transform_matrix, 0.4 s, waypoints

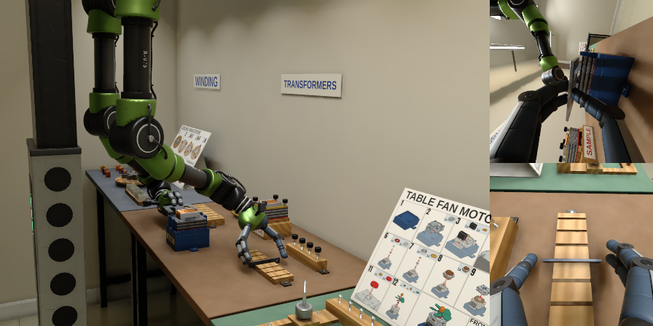R 395 -269 859, -1 -71 -71, -99 -7 8, 104, tips 0 -62 146, 12 60 147, -12 60 146. L 264 106 918, 0 -99 14, 0 -14 -99, 0, tips 0 6 144, 12 -9 146, -12 -8 146. Base. Camera -216 -1375 1340, 44 88 -17, 90 -44 2
right matrix: 0.108 -0.994 -0.006 0.395 -0.704 -0.072 -0.706 -0.269 0.702 0.080 -0.708 0.859; gripper: 0.104; thumb: 0.000 -0.062 0.146; index: 0.012 0.060 0.147; middle: -0.012 0.060 0.146
left matrix: -1.000 -0.002 -0.002 0.264 0.002 -0.138 -0.990 0.106 0.002 -0.990 0.138 0.918; gripper: 0.000; thumb: 0.000 0.006 0.144; index: 0.012 -0.009 0.146; middle: -0.012 -0.008 0.146
base: 0.000 0.000 0.000

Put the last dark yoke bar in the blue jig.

right matrix: 0.108 -0.994 -0.006 0.395 -0.705 -0.072 -0.705 -0.269 0.701 0.080 -0.709 0.847; gripper: 0.094; thumb: 0.000 -0.057 0.146; index: 0.012 0.056 0.147; middle: -0.012 0.053 0.146
left matrix: -1.000 -0.003 -0.002 0.264 0.002 -0.156 -0.988 0.087 0.003 -0.988 0.156 0.914; thumb: 0.000 -0.019 0.129; index: 0.012 0.018 0.130; middle: -0.012 0.018 0.129
